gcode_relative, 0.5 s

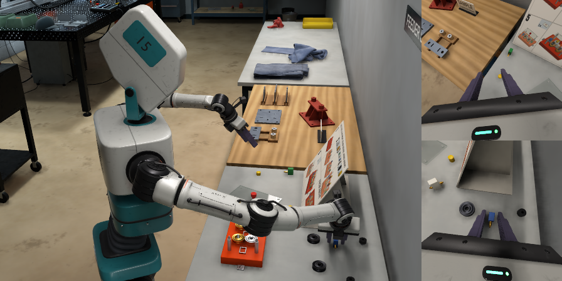R 677 -208 27, 29 48 -83, 86 -52 0, 34. L 594 379 160, 56 12 -82, 21 -98 0, 54. Base. Camera -121 -1372 1059, 26 87 -43, 95 -31 -3

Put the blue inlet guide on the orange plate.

T1 G91 G1 X-0.1 Y-0.1 Z-0.3 A0.0 B0.0 C0.0 S0.1
